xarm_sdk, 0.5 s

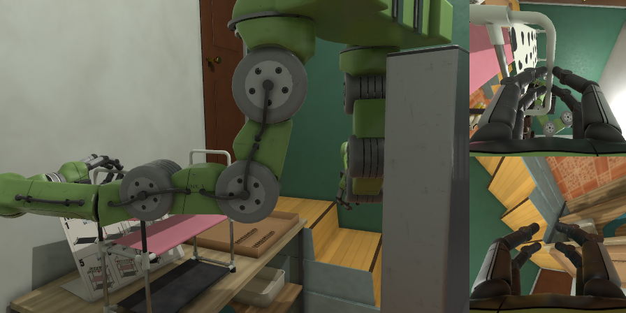R 315 -631 992, 23 -44 -87, 34 87 -35, 24, tips 19 -20 146, 18 20 147, -18 20 147, -18 -20 146. L 575 218 1220, 20 -98 1, 1 1 100, 5, tips 19 14 146, 18 -8 145, -18 -8 145, -18 13 146. Base. Camera -252 655 1373, 67 -73 -14, -74 -67 -3
right.set_servo_cartesian([314.5, -631.0, 991.5, -158.1, 20.5, 166.9])
right.set_gripper_position(164)
right.move_thumb(18.6, -20.0, 146.4)
right.move_index(18.4, 20.3, 146.7)
right.move_middle(-18.4, 19.9, 146.6)
right.move_ring(-18.4, -19.6, 146.2)
left.set_servo_cartesian([574.9, 218.5, 1219.8, 89.5, 0.5, 11.3])
left.set_gripper_position(37)
left.move_thumb(18.5, 13.6, 146.2)
left.move_index(18.4, -7.9, 145.3)
left.move_middle(-18.4, -8.2, 145.5)
left.move_ring(-18.4, 13.3, 146.1)
base.move(0.0, 0.0, 0.0)

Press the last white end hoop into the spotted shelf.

right.set_servo_cartesian([314.7, -631.1, 991.2, -158.2, 20.5, 166.9])
right.set_gripper_position(166)
right.move_thumb(18.6, -20.1, 146.4)
right.move_index(18.4, 20.5, 146.7)
right.move_middle(-18.4, 20.2, 146.2)
right.move_ring(-18.4, -20.0, 145.8)
left.set_servo_cartesian([575.1, 218.2, 1218.4, 89.8, 0.7, 11.3])
left.set_gripper_position(139)
left.move_thumb(18.5, 22.6, 146.7)
left.move_index(18.4, -19.8, 145.6)
left.move_middle(-18.4, -20.2, 145.8)
left.move_ring(-18.4, 22.2, 146.6)
base.move(0.1, 0.0, 0.0)
